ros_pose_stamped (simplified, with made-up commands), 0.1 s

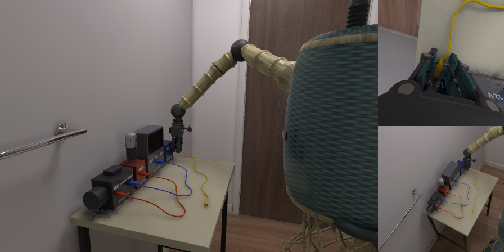R 717 -531 77, 4 0 -100, 5 100 1, 28. Base. Camera 311 733 495, 25 -95 -20, -97 -25 0
pose: {position: {x: 0.7174, y: -0.5312, z: 0.0767}, orientation: {x: 0.023, y: 1.000, z: 0.002, w: 0.019}}
gripper: {position: 0.0281}
base: {forward: 0.0000, left: 0.0000, turn_left: 0.000}

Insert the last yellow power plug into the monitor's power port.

pose: {position: {x: 0.7127, y: -0.5282, z: 0.0825}, orientation: {x: 0.023, y: 1.000, z: 0.003, w: 0.019}}
base: {forward: -0.0001, left: 0.0000, turn_left: 0.000}
